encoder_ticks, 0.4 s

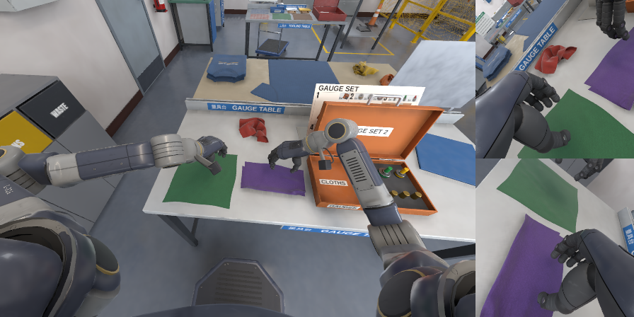R joints 43 48 -58 90 72 -89 -47, 479 -132 87, 0 0 -100, 22 98 0, 56, tips 15 11 124, 21 82 126, 4 82 125, -12 83 122, -27 85 109. L joints 55 82 -99 121 43 -55 54, 459 110 132, 14 -6 -99, -89 42 -15, 45, tips 15 -17 125, 21 -77 126, 4 -77 126, -13 -77 121, -28 -79 109. Torso joints 552. Base. Head 5 52. Camera 108 7 606, 61 5 -79, 9 -100 0
2535,2593,1391,3072,2864,1032,1508,56,15,11,124,21,82,126,4,82,125,-12,83,122,-27,85,109,2678,2987,923,3427,2541,1422,2663,45,15,-17,125,21,-77,126,4,-77,126,-13,-77,121,-28,-79,109,552,0,0,2048,2105,2640

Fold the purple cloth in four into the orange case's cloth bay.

2500,2576,1354,3003,2871,1070,1409,56,15,12,124,21,82,126,4,83,125,-12,83,122,-27,85,109,2678,2988,925,3427,2542,1422,2662,45,15,-17,125,21,-77,126,4,-77,126,-13,-77,121,-28,-80,109,552,0,0,2048,2105,2640
